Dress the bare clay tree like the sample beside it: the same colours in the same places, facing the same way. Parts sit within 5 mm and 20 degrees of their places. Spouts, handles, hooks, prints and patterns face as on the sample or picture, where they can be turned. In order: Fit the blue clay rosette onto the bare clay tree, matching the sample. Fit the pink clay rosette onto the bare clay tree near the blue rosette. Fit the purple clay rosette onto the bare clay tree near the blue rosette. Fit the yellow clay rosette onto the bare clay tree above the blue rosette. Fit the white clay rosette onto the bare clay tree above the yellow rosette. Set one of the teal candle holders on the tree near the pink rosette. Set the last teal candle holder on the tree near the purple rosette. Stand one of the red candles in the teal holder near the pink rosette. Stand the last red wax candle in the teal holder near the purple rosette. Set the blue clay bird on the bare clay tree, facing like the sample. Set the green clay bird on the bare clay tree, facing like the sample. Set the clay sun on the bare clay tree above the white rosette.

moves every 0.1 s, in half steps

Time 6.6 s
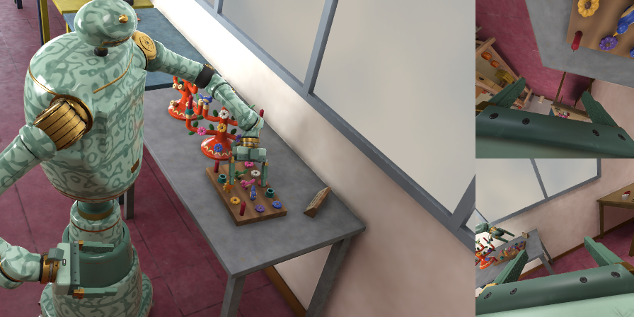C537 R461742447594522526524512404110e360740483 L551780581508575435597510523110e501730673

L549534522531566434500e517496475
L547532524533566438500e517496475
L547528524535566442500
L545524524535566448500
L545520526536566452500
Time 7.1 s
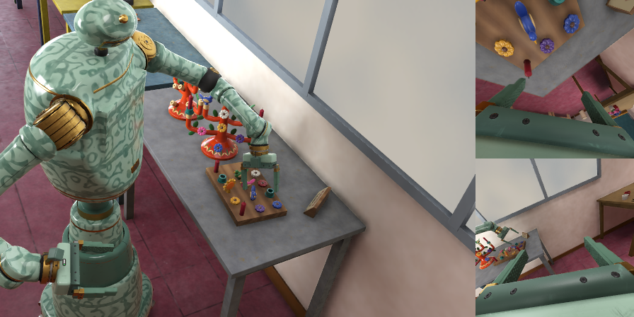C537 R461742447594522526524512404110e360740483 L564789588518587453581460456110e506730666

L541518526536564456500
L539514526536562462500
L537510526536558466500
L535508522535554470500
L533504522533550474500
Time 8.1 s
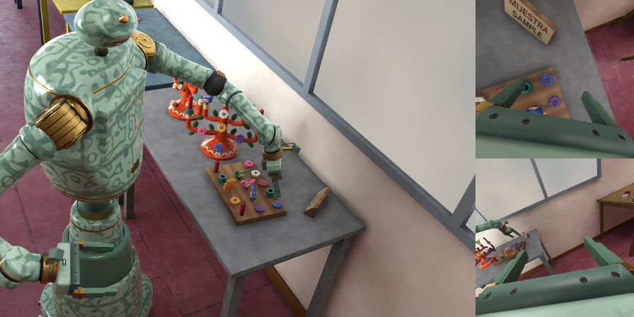C537 R461742447594522526524512404110e360740483 L582793600533593486485490402110e512726656

L512498509514520493500
L508498510512516495500
L506498506508510496500
hold
L500500500500500500500
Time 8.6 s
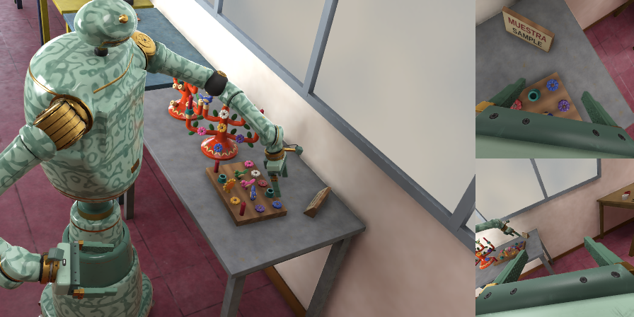C537 R461742447594522526524512404110e360740483 L584793602536593490473500404110e512725655

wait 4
L500498498
hold
hold
hold
L498518500500500500460
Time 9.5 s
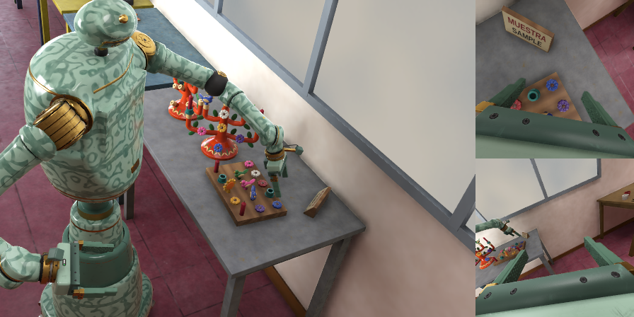C537 R461742447594522526524512404110e360740483 L585793602536593490473500404110e512725654

L498538500500500500460
L498554502500500500463
L500558502
L500554500
L498546502
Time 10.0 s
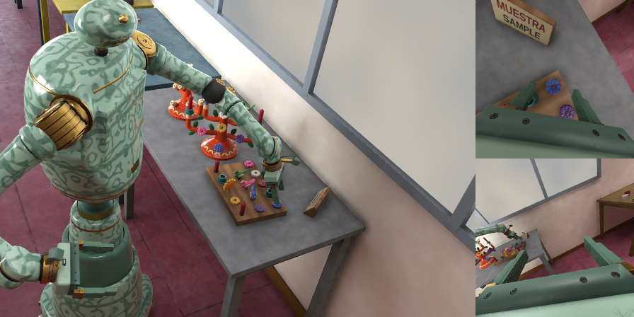C537 R461742447594522526524512404110e360740483 L584807602535593490473500404070e511731649

L498526502
hold
hold
hold
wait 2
L502514498
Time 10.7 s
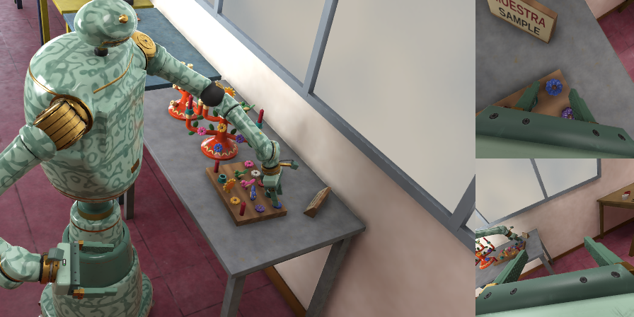C537 R461742447594522526524512404110e360740483 L584810602535593490473500404058e510733647

L502528498
L500530500500498500500
L500526500
L498518500
L498510500500500500475
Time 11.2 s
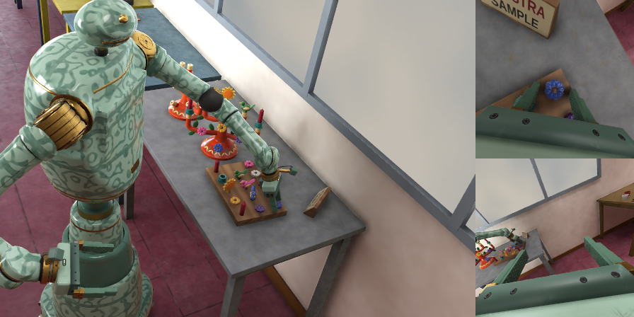C537 R461742447594522526524512404110e360740483 L584817602535593490474500404058e509735642

L500502500
L500496500
hold
hold
L500500500500500500496
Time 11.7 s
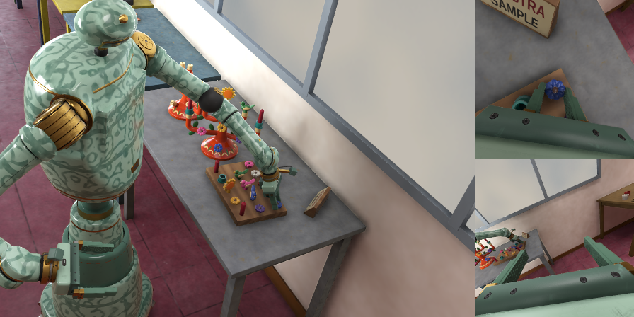C537 R461742447594522526524512404110e360740483 L584817602535593490474500404036e509735642

hold
hold
hold
L500468500
L496438502500498498500
L473422511498494492500
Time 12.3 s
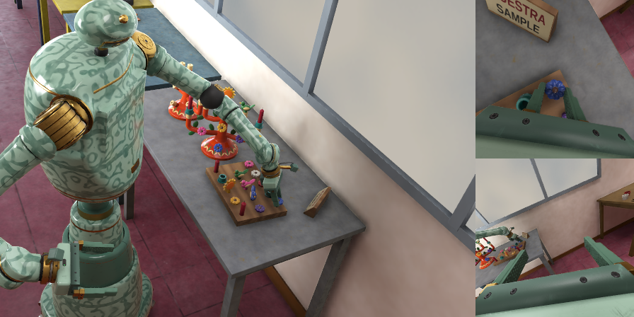C537 R461742447594522526524512404110e360740483 L584811602536593491474500403036e510733647

L447422521497488488500
L423438532499484486500
L410456537499484484500
L404470541499486482500
L402480545501486482500
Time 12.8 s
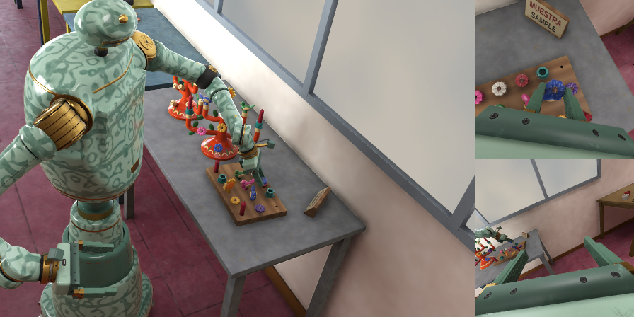C537 R461742447594522526524512404110e360740483 L564795610551586495487502401036e502729673

L402490549503484482500
L402496551503484482500
L404502553503484480500
L405506557503482478500
L407508561503482476500
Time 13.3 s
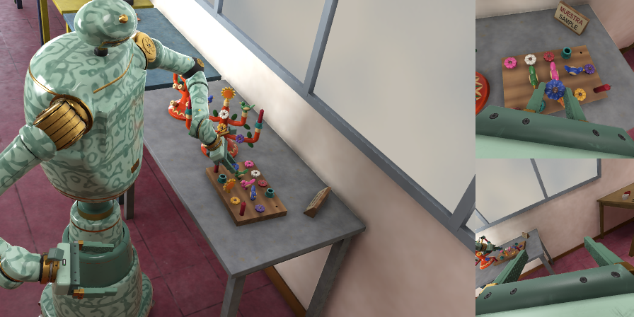C537 R461742447594522526524512404110e360740483 L538794623566575506503506400036e487731688

L409512563503482476500
L413514564503480476500
L413516566505480474500
L415520570505480474500
L418522574503480476500
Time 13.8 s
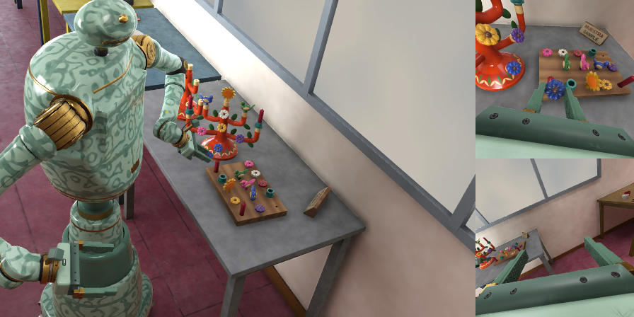C537 R461742447594522526524512404110e360740483 L513799641579557521522506403036e471736695

L422522578503480476500
L426520580503482476500
L428520582503482476500e450508510
L430520584501480478500e452506508
L434520587499480480500
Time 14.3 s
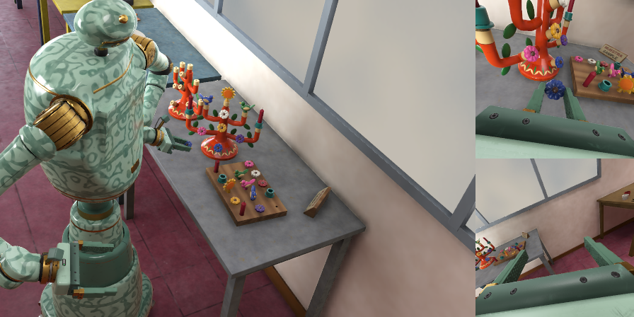C537 R461742447594522526524512404110e360741483 L492804663585538536539501408036e456738698

L436518591499482482500
L441516595497482482500
L443512597497484484500
L447510599495484486500
L451506603493484488500
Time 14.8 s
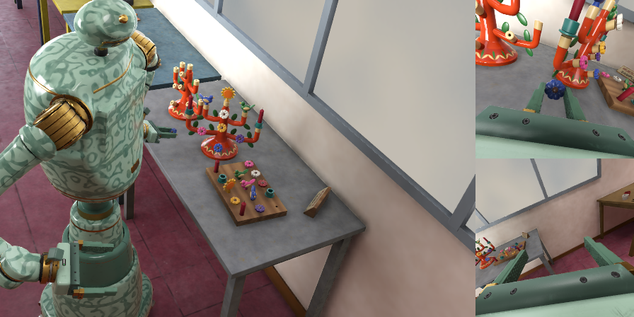C537 R461742447594522526524512404110e360740483 L476808689584526548551491415036e444735701

L455504604494486490500
L457500604492488492500e491478512
L461496606490490493500e499474514
L467492608490490495500
L471492608488492497500
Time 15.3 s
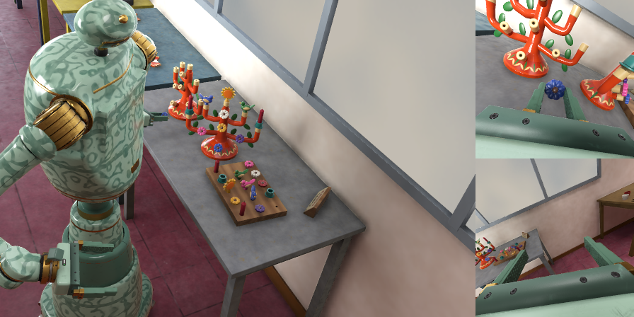C537 R461742447594522526524512404110e360741483 L464808717582523553557479421036e441728705

L479490605486492497500
L495496594486490497500
L510504576490490495500
L510504542494492496500
hold
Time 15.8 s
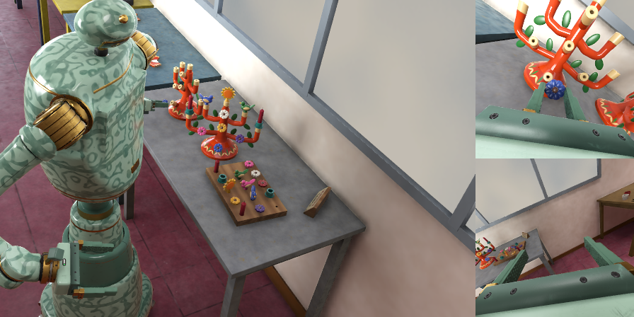C537 R461742447594522526524512404110e360741483 L462807739579525555561469427036e442725707

hold
hold
hold
hold
L502502502
hold
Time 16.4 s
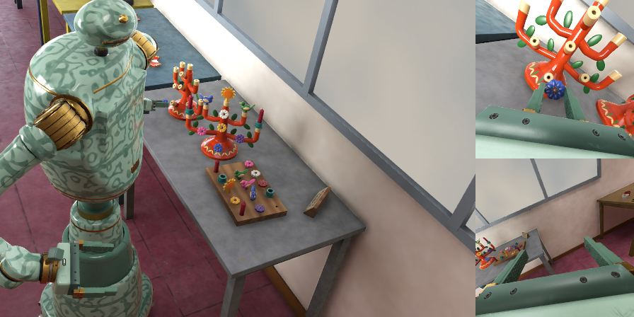C537 R461742447594522526524512404110e360741483 L463807739579525556562469428036e442725707

hold
hold
L503496518
L504492534
L506494532
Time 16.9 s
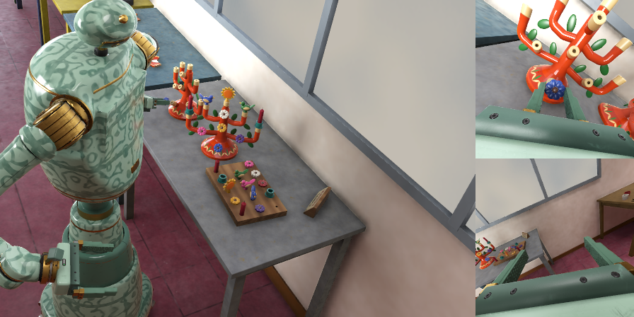C537 R461742447594522526524512404110e360741483 L463806744579525556561469428036e443724707

L507498522
L509502514
L508506508
L510510505
L514512505
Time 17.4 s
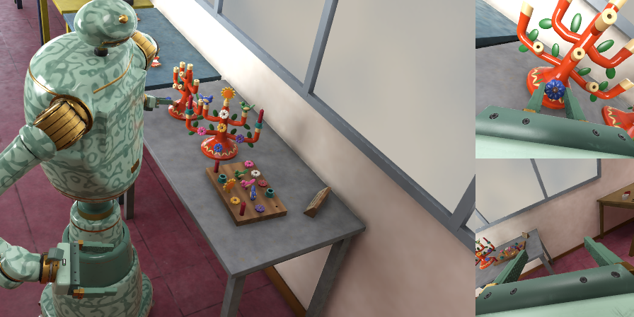C537 R461742447594522526524512404110e360741483 L466808747579525556561469428036e443725707

L516512507
L514510507
L508506504
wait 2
L498500500500500500522
L498498498
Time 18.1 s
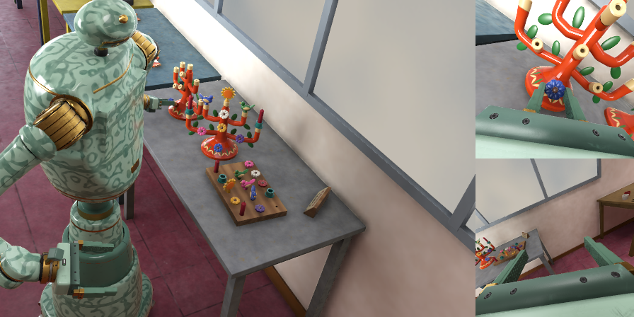C537 R461742447594522526524512404110e360741483 L468810748579525556562469428036e443727706

L498498498
hold
hold
hold
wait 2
L481486483498500502500
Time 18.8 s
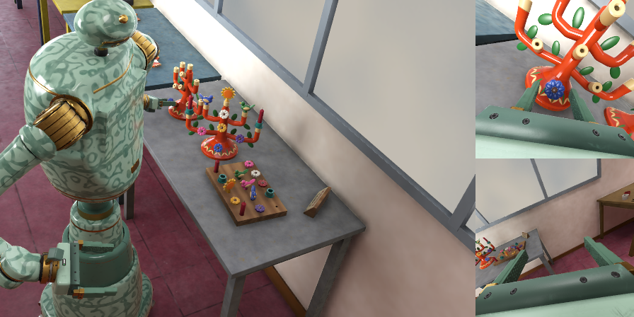C537 R461742447594522526524512404110e360741483 L468809747579525556562469428058e443727706

L464474462498500506500
L469478433500498506500
L485490409502498504500e506494502
L503496398504498504500
L515500395504498504500
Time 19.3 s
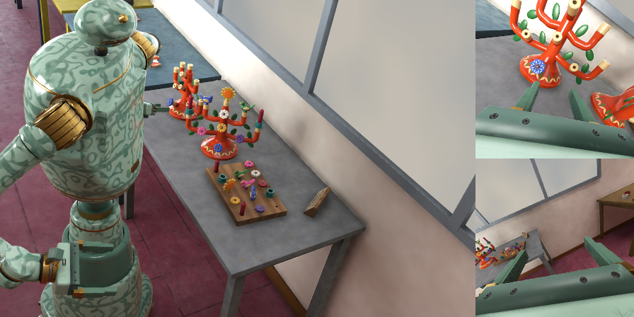C537 R461742447594522526524512404110e360740483 L463806725576529558565473429058e445722708

L525502397502496506500
L531502396502496506496
L537500398502498508500
L543498400500498508500
L549496401498498510500
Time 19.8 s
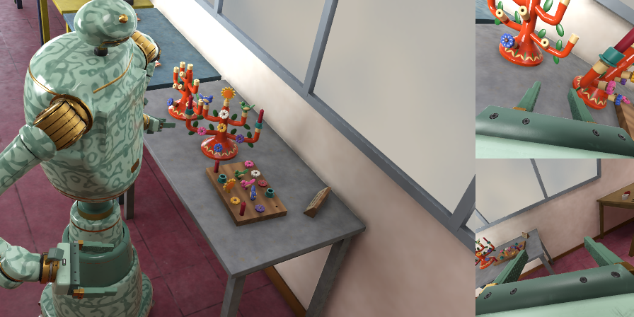C537 R461742447594522526524512404110e360740483 L473806698571534561570479431054e445728705

L553494405497498512500
L558490409497498512500e523530483
L562490413495498514500
L566488419493498516500
L570486422491498516500
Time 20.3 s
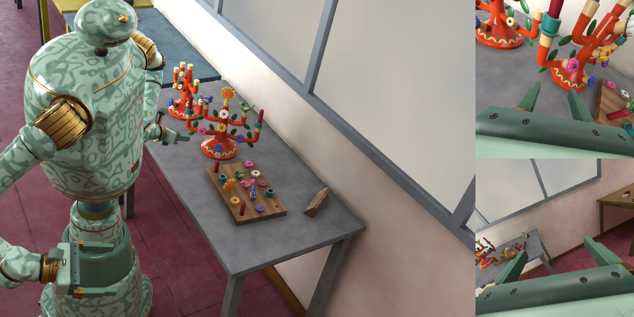C537 R461742447594522526524512404110e360741483 L490803674563547562574486434054e450736700

L575486428491498516500
L581486434489498519500
L587486442487500521500e553516475
L590486450485500521500e559508477
L592486457483498521500e559500479
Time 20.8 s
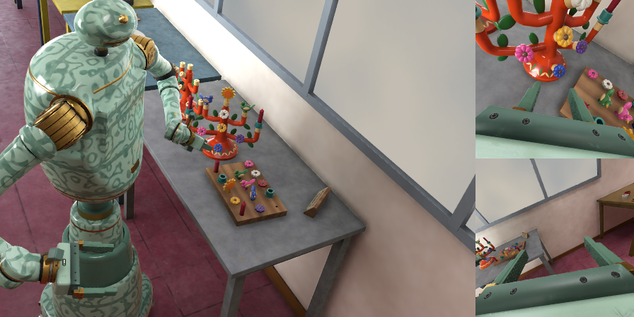C537 R461742447594522526524512404110e360741483 L514799658552565556577493437054e462742693

L596488465481498523500
L599492477481500523500
L601494487479500523500
L600502499477500523500
L601510509477500521500
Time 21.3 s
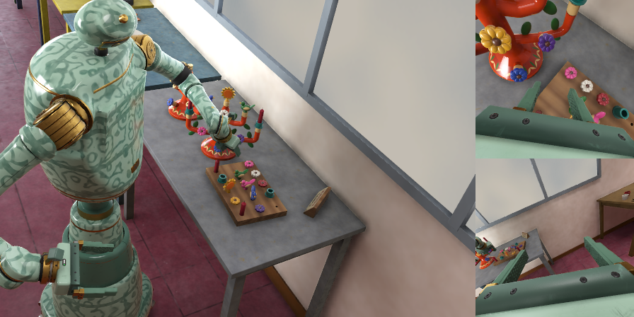C537 R461742447594522526524512404110e360740483 L542799654534584541579498439054e478739688

L595522517477500521500
L585534522479500521500
L563548523483500517500
L535554518487500511500
L513536511
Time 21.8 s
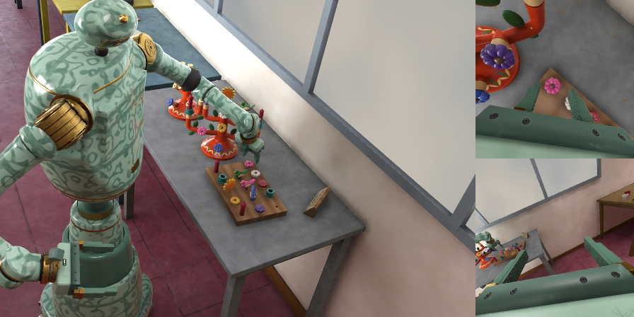C537 R461742447594522526524512404110e360740483 L559809659520594526580500439054e487739681

L500514506500500502500
hold
L498502502500500500500
hold
hold
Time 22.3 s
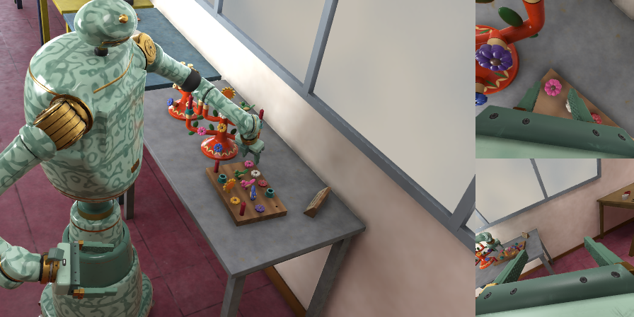C537 R461742447594522526524512404110e360740483 L559810659520594526579500439054e487740680

hold
hold
hold
L498500500
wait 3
L498514500
L498528500
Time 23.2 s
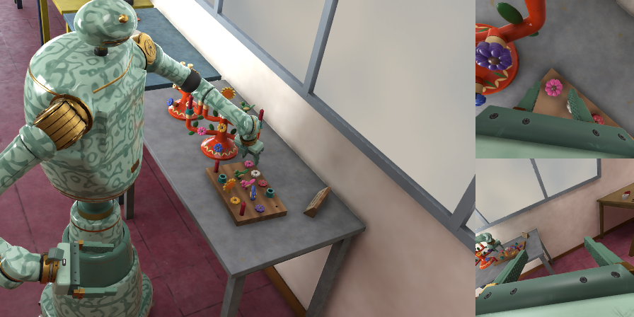C537 R461742447594522526524512404110e360740483 L558812659520594526580500439054e487740680

L500530500
L500526500
L498518500
L500510500500498500479
L500502500
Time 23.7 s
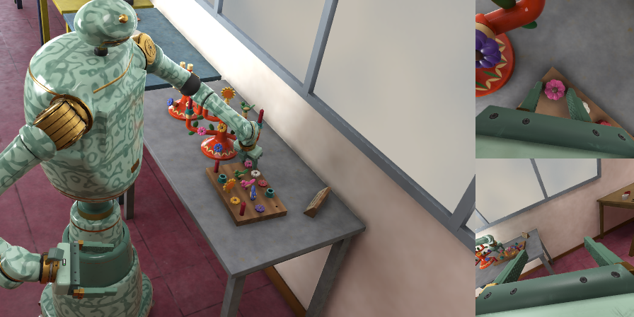C537 R461742447594522526524512404110e360740483 L559818659519594526580500440036e487743677

L500496500
hold
hold
L500500500500500500496
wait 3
L498468500
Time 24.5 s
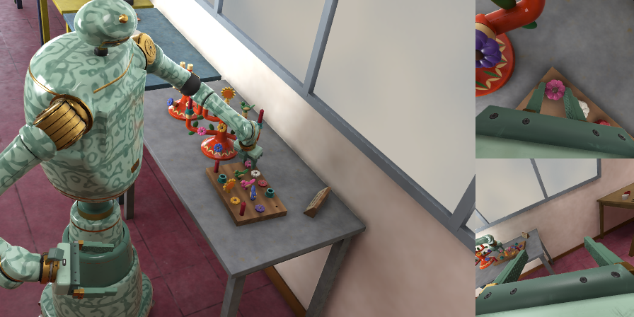C537 R461742447594522526524512404110e360740483 L559817659520594526580500440036e487743677

L498436500
L490416496502490498500
L480404493502480498500
L466400492504472500500
L453402490508468504500
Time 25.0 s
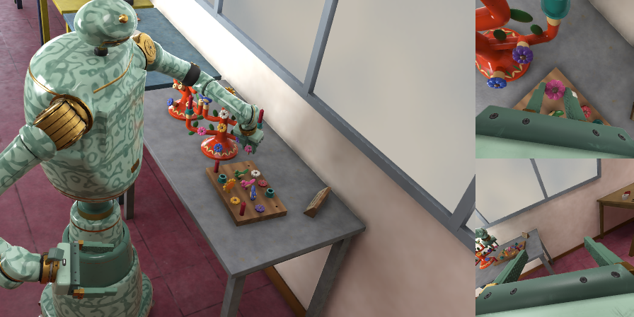C537 R461742447594522526524512404110e360740483 L554795657518594530587499451036e487735685

L444406495508466506500
L436410501508464506500
L430416507508462506500
L427420514506462508500
L423426524506460506500
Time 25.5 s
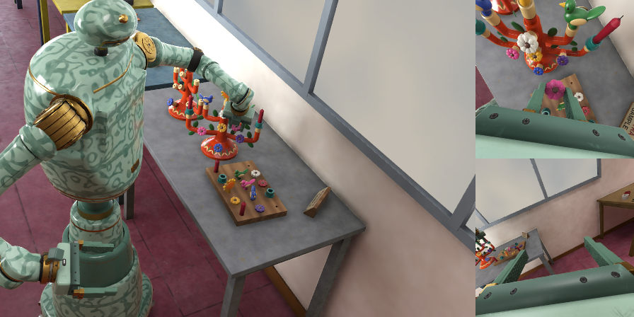C537 R461742447594522526524512404110e360740483 L536771658503592540598505482036e489721692

L420432534506460504500
L416438544504462504500
L414444552502464502500
L417452560500466498500
L419460566500468496500
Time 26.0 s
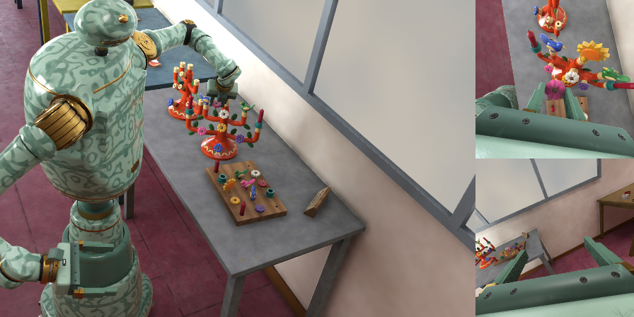C537 R461742447594522526524512404110e360740483 L514755669489591541599505516036e477700705

L421468572500470494500
L426476576500472492500
L430484582499476488500
L434490583499480486500e368432505
L436496585499482484500e362458495
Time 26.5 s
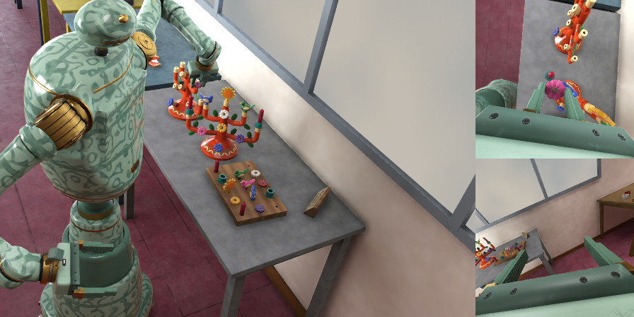C537 R461742447594522526524512404110e360740483 L494749691489592538592495539036e445678712

L440502585499482482500
L444508587501484480500
L446514591501486480500e374514468
L448520589501488478500e378536462
L452524586501490476500e390546457
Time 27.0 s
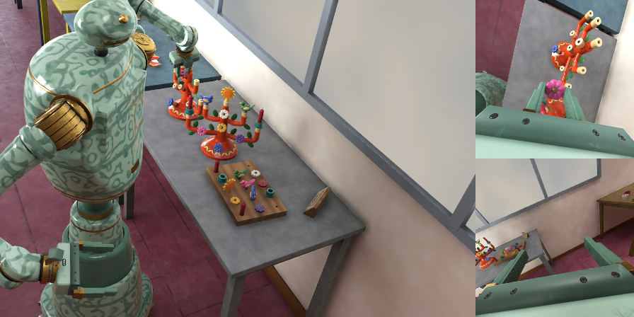C537 R461742447594522526524512404110e360741483 L478753715501593537583478551036e410679704

L462524572503492480500e420546464
L471522558503494484500e453508472
L476522549503494484500e495430482
L473528557503494480500e523394487
L468538572505494474500e522426491
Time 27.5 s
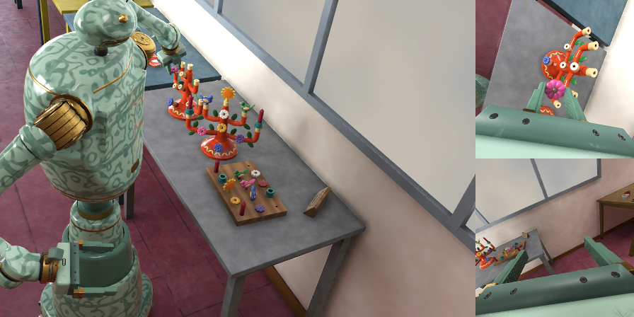C537 R461742447594522526524512404110e360740483 L469760732516590540574463556036e401672697

L464548580507492470500e500488496
L464556580506490466500e482536501
L470564574508490466500e472566501
L477570563510490465500e472588501
L489574553510488467500e478600501
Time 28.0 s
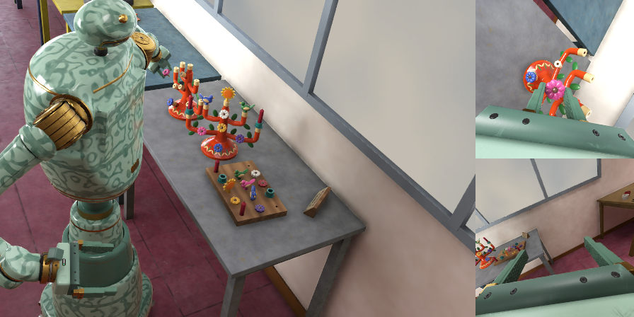C537 R461742447594522526524512404110e360740483 L460776753539578548554438557036e397682697

L500576542511486469500e486604499
L512572533509486474500e496602496
Re500496500 L527562527505486478500e510598498
L535548522503486484500e516580497
L525524513e514544501
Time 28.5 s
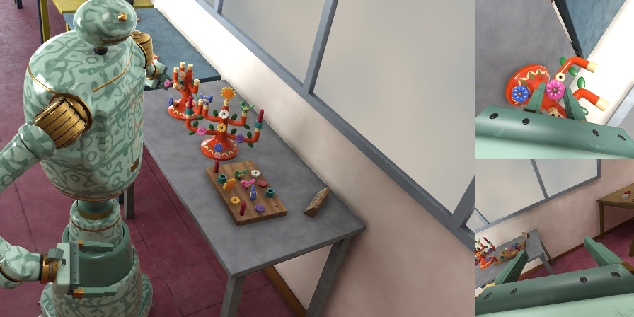C537 R461742447594522526524512404110e360740483 L463795761548565558532425558036e396709696

Le504512500
L500496502500498498500
hold
hold
hold
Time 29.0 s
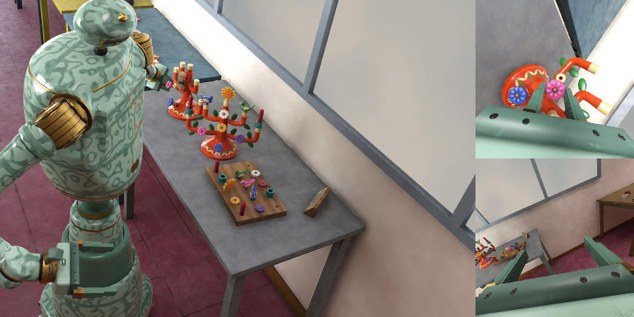C537 R461742447594522526524512404110e360740483 L464796762548564559530424558036e397711695

L502498500
L502496500
L502496502
hold
hold
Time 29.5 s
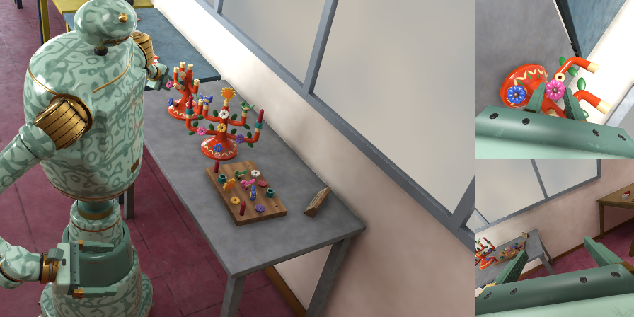C537 R461742447594522526524512404110e360740483 L464795762548564559530424558036e397711696

hold
L497502518
L494504534
L496504534
L499504524
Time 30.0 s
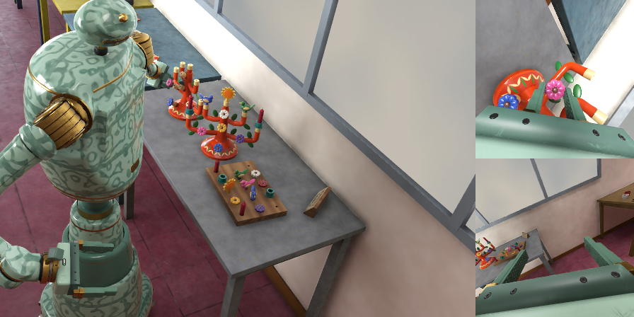C537 R461742447594522526524512404110e360740483 L464796768548564559530424558036e399712697

L505506514
L510508507
L512508505
L514510507
L516510507
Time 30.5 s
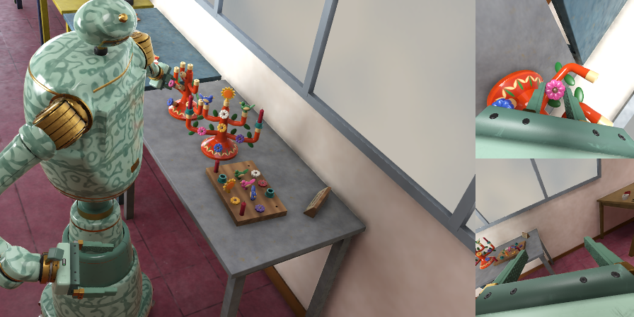C537 R461742447594522526524512404110e360740483 L467799771548565559530424558036e403714699

L514508507
L508504504
hold
hold
L500498500500500500522
L498498500
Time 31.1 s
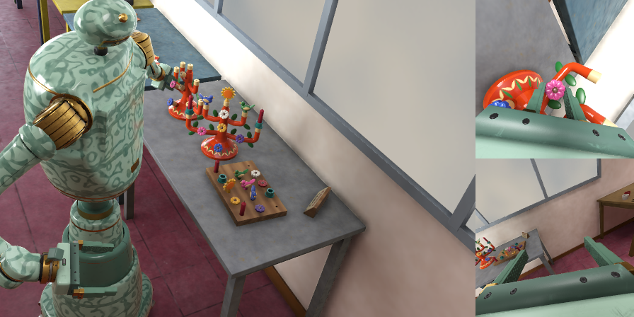C537 R461742447594522526524512404110e360740483 L468800771548565559530424558038e405716699

hold
hold
hold
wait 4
L500500498
hold
